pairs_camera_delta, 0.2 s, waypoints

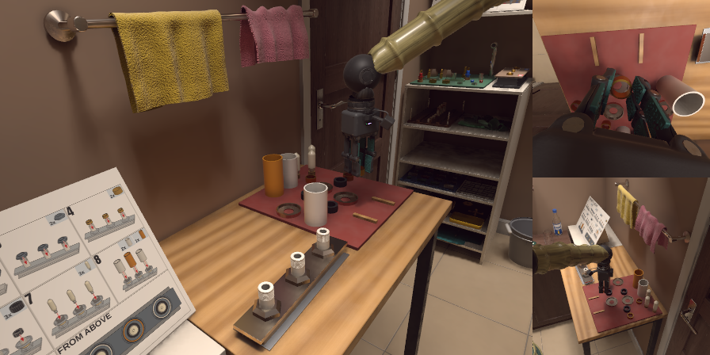R 239 -31 900, 7 91 41, -87 26 -42, 31. Camera 1315, -6 -91 -41

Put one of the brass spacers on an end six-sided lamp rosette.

position x=-30 y=+17 z=-42 rotation rx=-0.3 ry=-0.1 rz=+0.3 grip=-10
